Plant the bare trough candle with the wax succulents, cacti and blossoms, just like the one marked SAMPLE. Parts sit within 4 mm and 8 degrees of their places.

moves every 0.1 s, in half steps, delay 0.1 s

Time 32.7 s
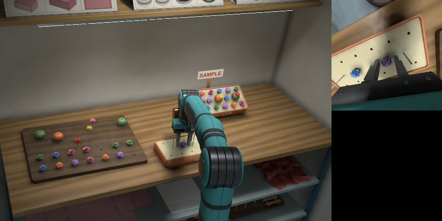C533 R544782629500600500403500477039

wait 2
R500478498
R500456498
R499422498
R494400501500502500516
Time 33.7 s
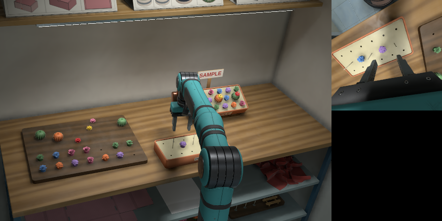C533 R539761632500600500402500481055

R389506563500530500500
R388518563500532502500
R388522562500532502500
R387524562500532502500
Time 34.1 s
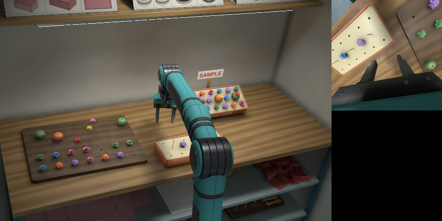C533 R520762643500600500400500498055

R389524563502530500500
R390524565502530500500
R390522564500530500500
R390522563500532502500
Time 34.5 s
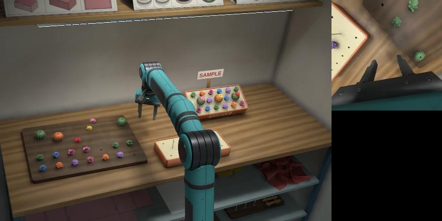C533 R501767655501600500401500517055

R390524563500532502500
R391524560500528502500
R407530553501520502500
R428536542
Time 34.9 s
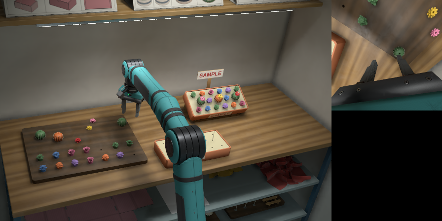C533 R481771666500600500406500535055

R458538525
R480536510
R496524501
hold
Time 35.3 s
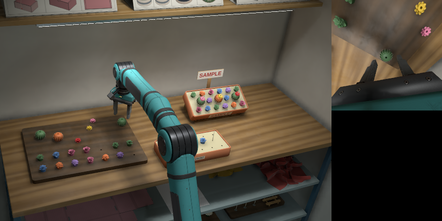C533 R474778670500600500407500537055

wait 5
R504496499
hold
hold
hold
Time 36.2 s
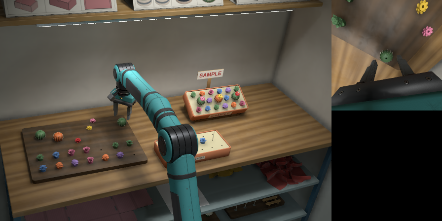C533 R474779670499600500407500537055

R503510497
R502524495
R501536493
R500540496500500500497
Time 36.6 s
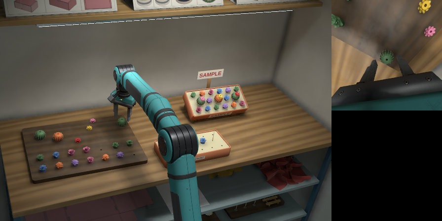C533 R474782670499600500407499537055

R501536497
R502526499
R503514497500500500497
hold
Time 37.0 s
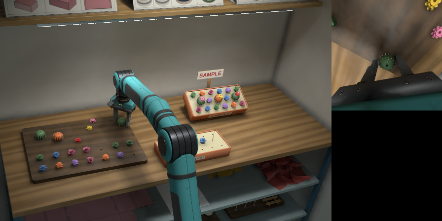C533 R474788670500600500407500537049

R501498497500500500497
hold
R502496499500500500497
hold
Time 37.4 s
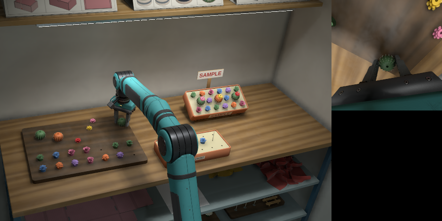C533 R474788669500600500407500537043

R502498499500500500497
hold
R502498499500500500497
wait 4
R504478499
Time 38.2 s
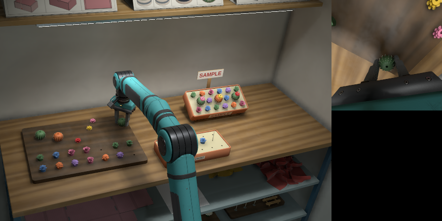C533 R474788670500600500407500537041

R511462496
R544450487
R581454476
R611460471
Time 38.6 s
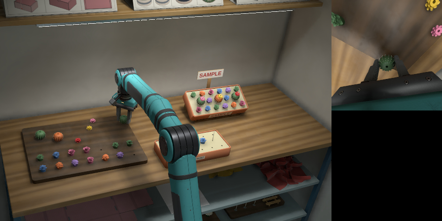C533 R478783669500600500407500537041

R624466470
R627468468
R627468468
R627468467
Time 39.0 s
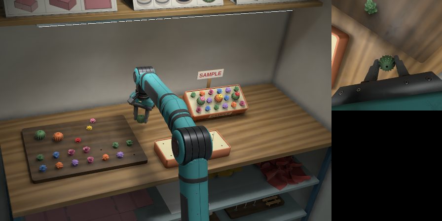C533 R499777663499600500407500537041

R627468466
R628468466
R627468466
R627468466
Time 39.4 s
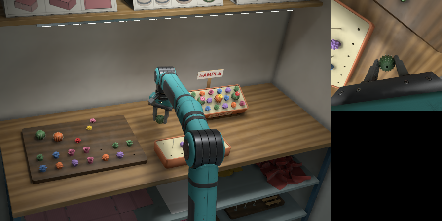C533 R521772658499600500407499537041

R627468466
R627470467
R627468466
R626468465
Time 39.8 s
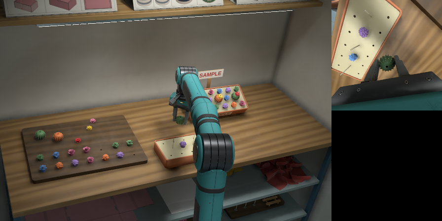C533 R543767652499600500407499537041

R626468465
R624468465
R621470469
R607482472
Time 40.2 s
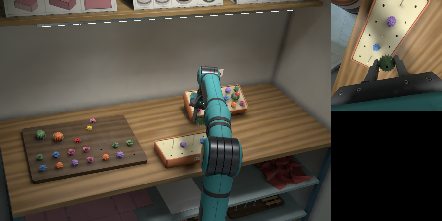C533 R565762647499600500407499537041

R587500476
R554518485
R524526490
R507520495
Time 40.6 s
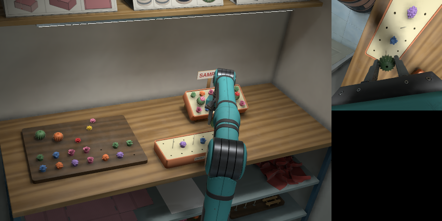C533 R579763643499600500407499537041

hold
hold
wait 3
R497498497
R495498498
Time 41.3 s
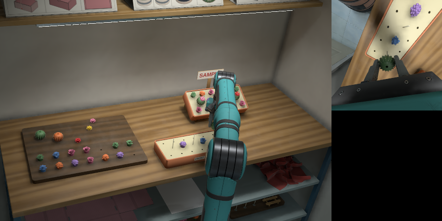C533 R580765643500600500407500537041

R495498498
hold
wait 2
R499500496
R499504496
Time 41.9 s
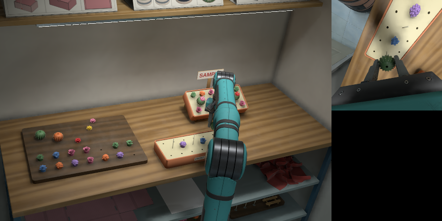C533 R579765643500600499407500537041

R499508496
R497510499
R497512499
R497512499
